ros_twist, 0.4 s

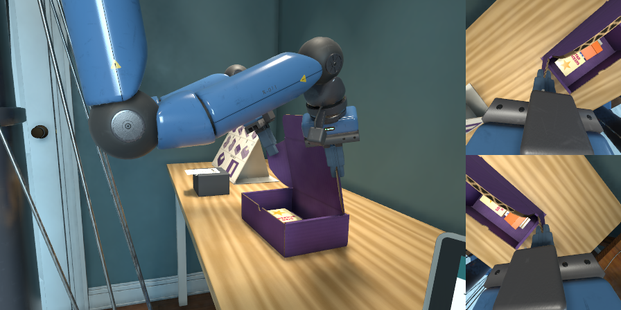R 512 -174 182, 41 23 -88, 74 -65 17, 2. L 514 100 182, 40 -24 -88, -76 -63 -17, 2. Base. Camera 97 -676 309, 35 92 -16, 93 -36 0

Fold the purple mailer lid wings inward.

right_twist: {linear: {x: -0.019, y: 0.040, z: -0.002}, angular: {x: 0.26, y: 0.04, z: -1.23}}
right_gripper: {position: 0.000}
left_twist: {linear: {x: -0.020, y: -0.040, z: -0.003}, angular: {x: -0.26, y: 0.05, z: 1.23}}
left_gripper: {position: 0.000}
cmd_vel: {linear: {x: 0.000, y: 0.000}, angular: {z: 0.000}}
